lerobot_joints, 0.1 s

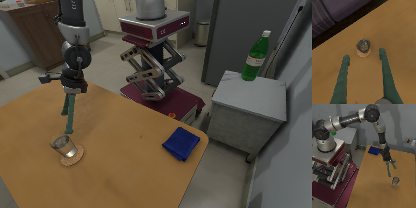R joints 63 63 -12 101 -143 12 0, 160 -611 159, -12 -50 -86, -97 23 0, 96. Torso joints 84. Camera 674 -610 554, -54 49 -68, 72 69 -8
{"j1.pos": 63.1, "j2.pos": 63.0, "j3.pos": -11.8, "j4.pos": 101.4, "j5.pos": -143.2, "j6.pos": 11.8, "j7.pos": -0.1, "grip.pos": 100, "t1.pos": 84.3}

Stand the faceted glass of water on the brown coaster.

{"j1.pos": 62.6, "j2.pos": 62.8, "j3.pos": -12.3, "j4.pos": 101.6, "j5.pos": -142.9, "j6.pos": 11.1, "j7.pos": -0.3, "grip.pos": 100, "t1.pos": 84.2}
